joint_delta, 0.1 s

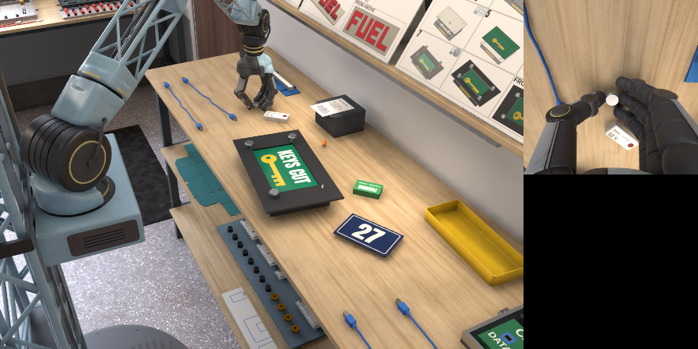R joints -34 50 11 80 -10 50 45, 663 512 24, 0 1 -100, 100 4 0, 20, tips 0 -21 176, 30 17 177, 0 22 178, -30 17 177. Torso joints 487. Camera 98 -1019 869, 29 77 -57, 93 -37 -2

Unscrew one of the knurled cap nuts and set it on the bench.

R501502501499500501497485t500500500i500500500m500498500r500501500
